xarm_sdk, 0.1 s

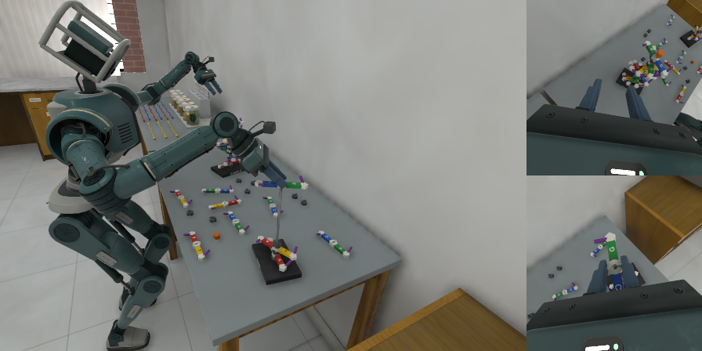R 603 -465 1073, 71 -16 -69, -21 -98 0, 24. L 479 413 1132, 55 -46 -70, -64 -77 0, 44. Base. Camera 412 -1097 1429, 19 87 -46, 98 -20 4
right.set_servo_cartesian([603.2, -464.8, 1073.2, 179.7, -46.3, -12.1])
right.set_gripper_position(189)
left.set_servo_cartesian([479.1, 412.7, 1131.6, 179.9, -45.9, -39.7])
left.set_gripper_position(343)
base.move(0.0, 0.0, 0.0)

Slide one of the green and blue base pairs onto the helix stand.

right.set_servo_cartesian([603.3, -464.8, 1043.3, 179.9, -46.0, -12.1])
right.set_gripper_position(115)
left.set_servo_cartesian([479.3, 412.5, 1131.5, 179.9, -45.8, -39.7])
base.move(0.1, -0.1, 0.0)
